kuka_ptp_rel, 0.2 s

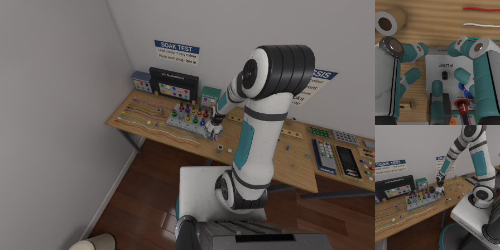R joints -1 24 133 1 23 -16, 433 11 146, 0 0 -100, 96 28 0, 52, tips 0 -34 147, 32 -10 147, 20 27 146, -20 28 147, -32 -11 147. Torso joints 779. Base. Camera 12 186 912, 55 -1 -84, -2 -100 0

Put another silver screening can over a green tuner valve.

PTP_REL {A1 4.75, A2 -1.81, A3 4.81, A4 0.50, A5 -3.25, A6 -5.03}
